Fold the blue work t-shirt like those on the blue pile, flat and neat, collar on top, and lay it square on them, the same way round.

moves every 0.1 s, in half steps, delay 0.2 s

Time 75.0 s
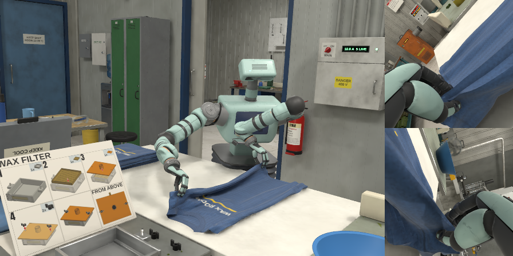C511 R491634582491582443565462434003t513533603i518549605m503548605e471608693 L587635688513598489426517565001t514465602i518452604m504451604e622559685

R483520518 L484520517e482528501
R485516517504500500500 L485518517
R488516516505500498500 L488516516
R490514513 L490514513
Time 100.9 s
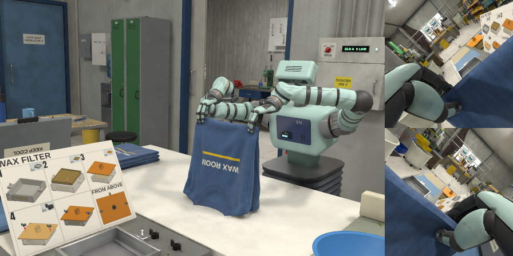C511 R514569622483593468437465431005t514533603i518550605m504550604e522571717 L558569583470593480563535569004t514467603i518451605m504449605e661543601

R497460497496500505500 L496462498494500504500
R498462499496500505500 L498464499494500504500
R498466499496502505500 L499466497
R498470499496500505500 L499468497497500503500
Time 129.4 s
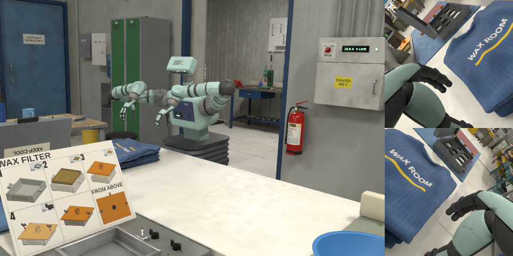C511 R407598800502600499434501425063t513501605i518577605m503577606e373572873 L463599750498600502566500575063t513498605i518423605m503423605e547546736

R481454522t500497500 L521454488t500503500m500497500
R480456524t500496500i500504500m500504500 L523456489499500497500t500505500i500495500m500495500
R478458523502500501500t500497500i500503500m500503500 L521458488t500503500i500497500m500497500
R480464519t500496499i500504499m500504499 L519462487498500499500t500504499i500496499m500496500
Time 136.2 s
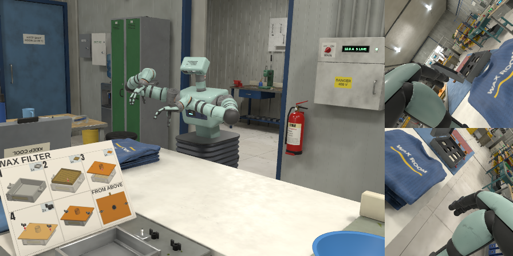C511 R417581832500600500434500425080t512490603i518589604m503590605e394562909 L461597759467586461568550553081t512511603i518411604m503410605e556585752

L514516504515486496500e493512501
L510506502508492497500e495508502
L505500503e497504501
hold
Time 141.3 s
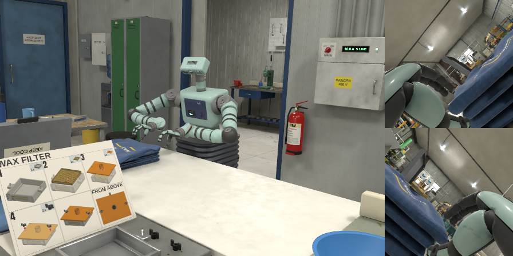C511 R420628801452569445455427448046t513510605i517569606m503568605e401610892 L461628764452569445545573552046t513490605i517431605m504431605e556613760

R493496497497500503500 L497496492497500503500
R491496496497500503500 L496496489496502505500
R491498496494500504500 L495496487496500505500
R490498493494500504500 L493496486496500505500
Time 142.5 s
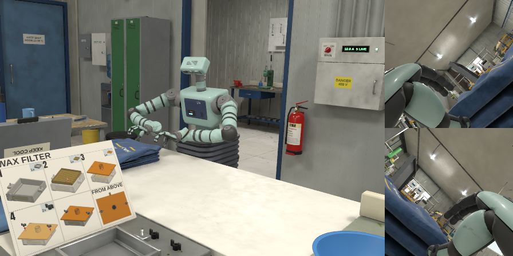C511 R413628796447559439461419456046t513510605i517569606m503568605e400608891 L456628755447559440539580545046t513490605i517431605m504431605e555610758

R490496489 L490496489
R491496487 L490496489
R490496489 L489496491
R491496491 L491496491e489488495
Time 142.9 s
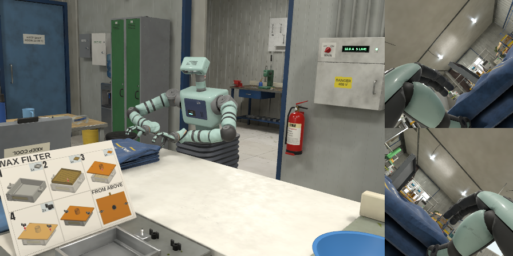C511 R411628793447559439461419456046t513510605i517569606m503568605e400606890 L453628752447559439539581544046t513490605i517431605m504431605e553610758

R493496492 L493496492
R496496494 L494494493
R498496495 L497494497
R497496497 L499496497
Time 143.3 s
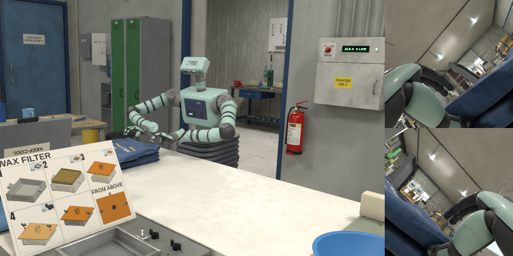C511 R408628790447559439461419456046t513510605i517569606m503568605e400606888 L451628750446559439539581544046t513490605i517431605m504431605e552608757

R498496499 L499496497
hold
hold
hold
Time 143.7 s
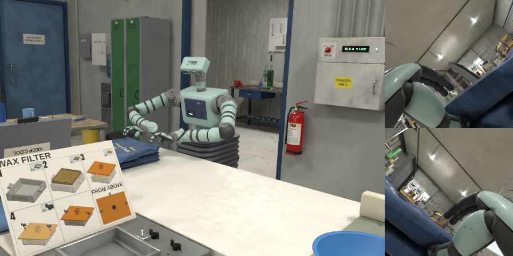C511 R408628789447559439461419456046t513510605i517569606m503568605e400605888 L450628749447559439539581544046t513490605i517431605m504431605e551607757

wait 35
Rt500502500i500498500m500498500 Lt500498500i500502500m500503500
Rt500505500i500497500 L501498503t500495500i500503500m500502500
Rt500502500i500498500 Lt500498500i500502500m500502500
Rt500506500i500496500m500498500 Lt500494500i500504500m500502500
Rt500502500i500498500m500497500 Lt500498500i500502500m500503500
R501498503t500503500i500497500m500499500 L501498503t500496500i500503500m500502500
Rt500508499i500494499m500497500 Lt500498500i500502500m500502500
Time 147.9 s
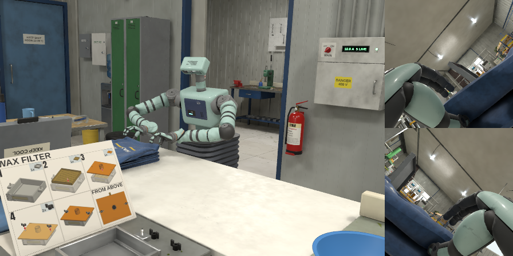C511 R408628789447559439461419456040t513513605i517566606m503566605e400605888 L450628749447559439539581544040t513486605i517434605m504434605e551607757

R503498503t500501500i500498500m500499500 L504498502t500497500i500502500
Rt500505499i500495499m500497500 L504498502t500492498i500506499m500504499
R504498502t499500500i500499500 L503498503t499500500i500501500m500502500
Rt500503500i500498500m500499500 Lt500494499i500504500m500502500
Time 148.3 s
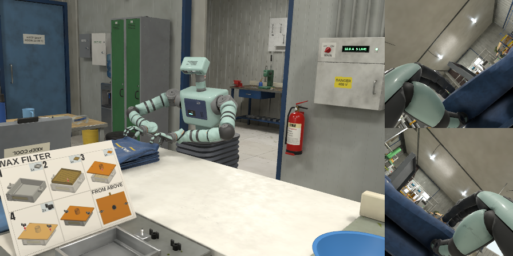C511 R408628790447559439461419456030t513519604i517561605m503563605e400605888 L451628749447559439539581544034t513483605i517437605m504436605e551608757

Rt501509498i500494499m500497499 Lt500502501i500500501m500502501
R501498503t500502500i500498500m500495500 Lt500498500i500502500m500501500
Rt500502500i500498500m500498500 L501498503t501492498i500506499m500504499
R501498503t500507499i500495499m500497500 Lt500499500i500502500m500501500
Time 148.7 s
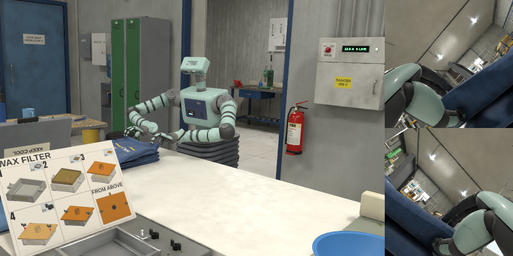C511 R408628790447559439461419456021t513524603i517556605m503560605e400606888 L451628750447559439539581544026t513479604i517441605m504440605e551608757

Rt501514496i500490497m500495498 Lt500494499i500505499m500503499
Rt501514496i500491498 Lt500491498i500507498m500504499
R502498501t501511497i500493498m500495499 Lt501485495i500510497m500506498
Ri500493498 L504498502t501487496i500509498m500506499
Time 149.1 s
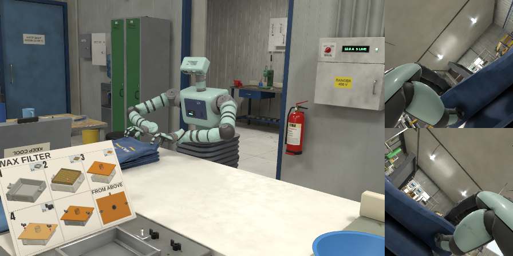C511 R408628790447559439461419456011t513530603i517551604m503556604e400606888 L451628750447559439539581544020t513475604i517445605m504442605e551608758

R503498503t501510497i500492498m500496500 Li500507498
R503498503i500491497 L501498503t501490497m500503500
Rt500509497i499491498 L501498503i499508497m500504499
Rt500507498i499493499 Lt500491497i499507498
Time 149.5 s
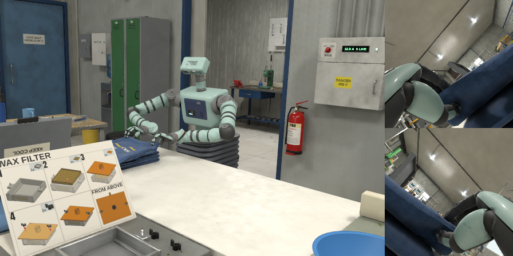C511 R408629790447559439461419456006t514533602i518551604m503553604e400606888 L451629750446559439539581544006t514468602i518450604m504447604e552608758

Rt500509497i499492498m500497499 Lt500490496i500508497
R501498503t500511496i500490497m500496499 Lt501488496i500510497m500503499
Rt500513495i500490496e500494496 Lm500504499
R503498503t500514495i500489496m500496499 L503498503t501488495
Lt501487495i499511496
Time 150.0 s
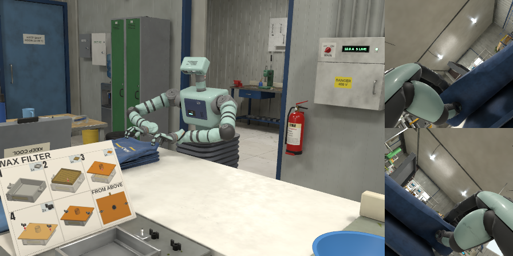C511 R408629790447559439461419456006t514532603i518549605m503551604e400606888 L451629750446559439539581544005t514467603i518450604m504449604e551608758

R502498501t501515494i499489496 Lm500504499
Rm501495499
R502498501 Lt501486495
R503498503t500515494i499488495 L501498503m500504498
Rt500516494m500496498
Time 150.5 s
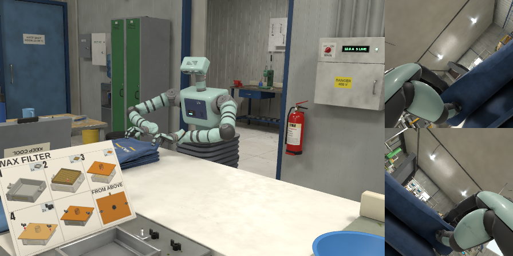C511 R408629790447559439461419456005t514532603i518549605m504550605e400606888 L451629750446559439539581544005t514468603i517450604m503450604e552608758

Lt501486494i500512496
hold
Lm501505499
Ri500487495
Lt501485494
Rm500495498 Lm500505498
Li500512496
R500496500 L502496501
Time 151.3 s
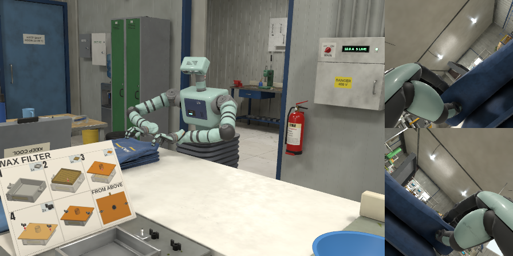C511 R409629790447559439461419456005t514532604i519549605m504550605e400606888 L451629750446559439539581544005t514468603i517451605m504451605e552609758

R499492497 L501492498t501484494
R497486497 L497486497501500498500
R495482496501500498500 L495480496i500512495
R494478493 L494476495i500513495
R492474490503500499500 L493474492503500499500m500505498
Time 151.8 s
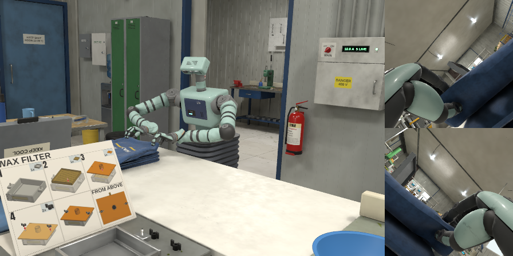C511 R408628790447559439461419456005t514532604i519549605m503549605e400605888 L451628750447559439539581544004t514468604i517451605m503451605e551608758

R488470488503500499500 L492470490503500497500
R487464485503500499500e492470488 L489464486e490470489
R485460484503500497500e492466488 L487460485503500497500t501483493
R484458482e494468489 L485456484
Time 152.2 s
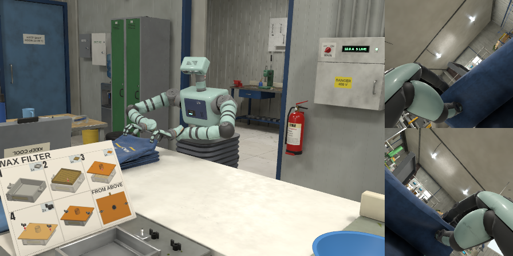C511 R406623787447561440460420455005t514532604i519549605m503549605e399602887 L449623748448561441540579546004t514468604i517451605m503451605e550605756

R482454481503500497500e495466487 L483452484503500497500
R482454481503500497500e495466487 L484452482
R483452479e497466488 L483452479501500498500
R481452478501500498500 L481452478501500498500
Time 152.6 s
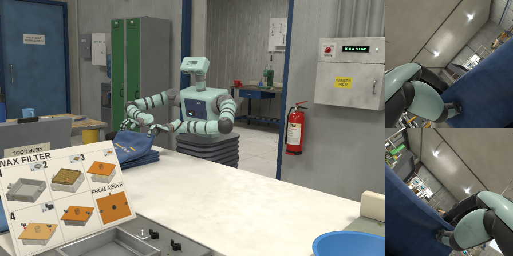C511 R402615783449563442458422453005t514532604i519549605m503549605e398594884 L445614744449563442542577548004t514468604i517451605m503451605e548597754

R479452479503500499500 L483452479503500499500
R481452480 L483454479
R481452478501500498500 L481454478
R480454477 L479454479501500498500
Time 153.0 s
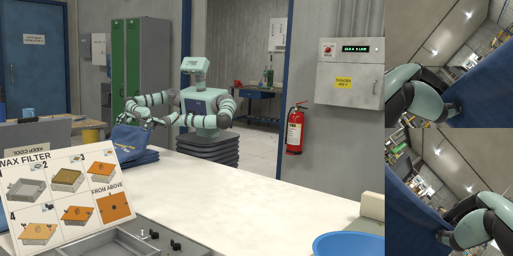C511 R397605778450565443457424451005t514532604i519549605m503549605e397587882 L441605739450565443543576549004t514468604i517451605m503451605e545591753

R481454478e503468484 L479452479e480466500
R481452478 L481452478
R481452480501500498500 L483452479501500498500
R482454481 L481452478
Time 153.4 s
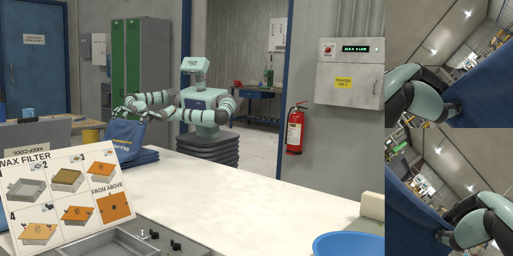C511 R392595772450566443456425451005t514532604i519549605m503549605e398579878 L435594733450566443544575549004t514468604i517451605m503451605e541583753

R482454481502500501500 L481454478
R481452478 L482454481
R483452479e509472480 L482452481e480472506
R483452479e511472481 L482452481e480470506
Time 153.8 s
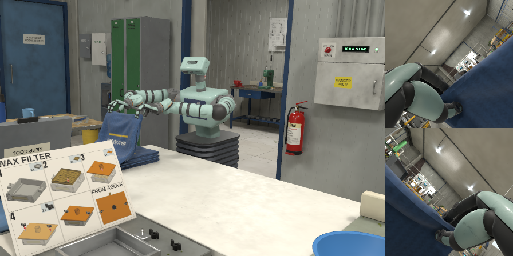C511 R388585767450567444456426450005t514532604i519549605m503549605e399574875 L431585727451567444544574550004t514468604i517451605m503451605e537578754

R481452480497500501500e511476481 L482452481499500502500e477476507
R481452480 L481454478e476480509
R481452480 L481454478499500502500e475480511
R483452479497500501500 L482452481497500503500e473478512
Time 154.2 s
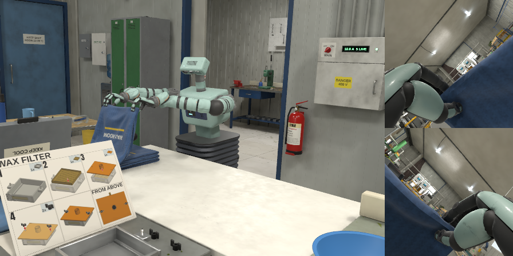C511 R384576762450566444456425450005t514532604i519549605m503549605e401569872 L427576723451566444544575550004t514468604i517451605m503451605e534573755

R484452482497500503500 L484452482
R486450483 L484452482
R485450484 L485450484499500502500
R486450487497500503500 L488448488497500503500
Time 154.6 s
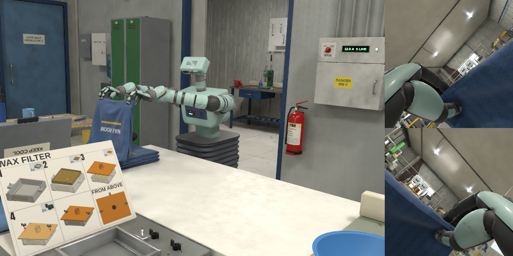C511 R379567757450565443457424451005t514532604i519549605m503549605e404564868 L423567718450565443543576549004t514468604i517451605m503451605e529567757

R488448488496500505500 L490448489496500505500
R490448489496500505500 L492450490496500505500
R493450490496500505500 L491450491496500505500
R492454494496500505500 L493452492496500505500
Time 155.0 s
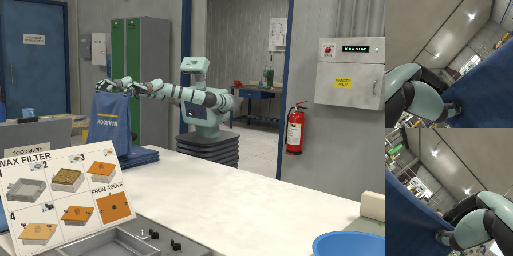C511 R375556753449564442458423453005t514532604i519549605m503549605e407560864 L419556714449564442542577548004t514468604i517451605m503451605e524563759

R494456495496500505500 L494456495494500504500
R497460497497500503500 L497462497
R499464497497500503500 L499464497497500503500m501505498
R499470497497500503500 L498470499497500503500
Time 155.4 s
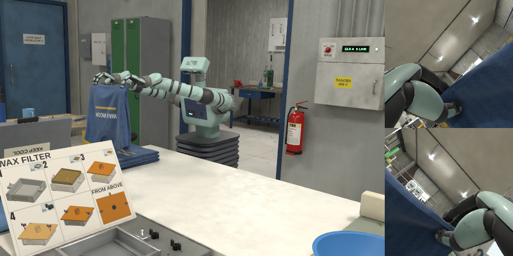C511 R373546750447560440460420455005t514532604i519549605m503549605e411556860 L417546711447560440540580545004t514468604i517451605m503451605e520559762

R500474500497500503500 L500474500497500503500e486486511
R501480503e511490490 L500480500
R501484503497500501500 L502482501499500502500
R501488503
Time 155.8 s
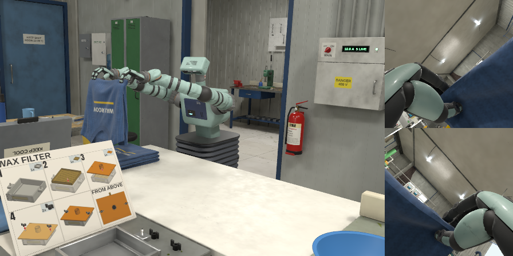C511 R372540749446558439462419456005t514532604i519549605m503549605e413554858 L416540710446558439539581543004t514468604i517451605m504451605e518556764

hold
hold
hold
hold
